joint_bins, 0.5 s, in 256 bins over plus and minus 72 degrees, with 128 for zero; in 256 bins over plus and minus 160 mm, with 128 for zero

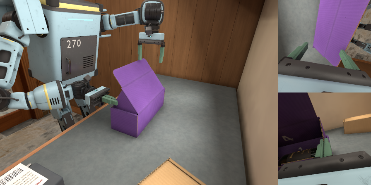R joints 19 38 -53 121 -58 -60 87, 452 -185 137, 100 -1 -3, -1 -100 -2, 2. L joints 111 17 -94 82 100 -89 -24, 497 49 284, 2 -2 -100, -100 -2 -1, 100. Torso joints 504. Base. Camera 805 -673 450, -41 82 -41, 89 46 3

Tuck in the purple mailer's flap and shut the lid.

128 128 128 128 128 128 128 0 128 117 128 117 129 126 127 232 128 128 128 128
